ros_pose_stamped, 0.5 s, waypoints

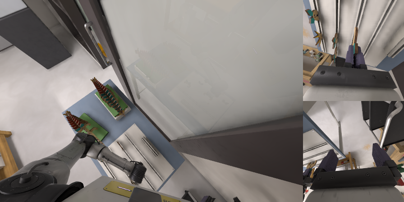R -23 -371 244, -30 7 -95, -62 -77 14, 94. L 36 66 146, -16 10 -98, 84 -51 -19, 6. Camera 215 13 980, 36 9 -93, 24 -97 0
right_pose: {position: {x: -0.0233, y: -0.3707, z: 0.2443}, orientation: {x: 0.927, y: -0.340, z: -0.157, w: 0.018}}
right_gripper: {position: 0.0940}
left_pose: {position: {x: 0.0361, y: 0.0660, z: 0.1457}, orientation: {x: -0.868, y: -0.488, z: 0.045, w: 0.082}}
left_gripper: {position: 0.0057}

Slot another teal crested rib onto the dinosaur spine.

right_pose: {position: {x: -0.0232, y: -0.3704, z: 0.2440}, orientation: {x: 0.927, y: -0.340, z: -0.157, w: 0.018}}
left_pose: {position: {x: 0.0687, y: 0.1496, z: 0.2149}, orientation: {x: -0.778, y: -0.624, z: 0.023, w: 0.073}}
left_gripper: {position: 0.0000}
